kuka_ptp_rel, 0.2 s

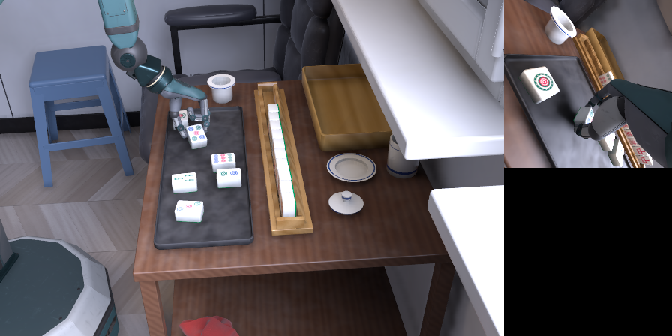R joints -16 68 107 -35 -21, 553 143 42, 13 -19 -97, 84 54 1, 20, tips 15 22 124, 15 71 126, 7 44 66. Torso joints 734. Camera 930 -972 779, -17 79 -59, 98 19 -3

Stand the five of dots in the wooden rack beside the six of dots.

PTP_REL {A1 1.40, A2 -0.91, A3 -0.29, A4 2.34, A5 19.19}
GRIP(5.1)
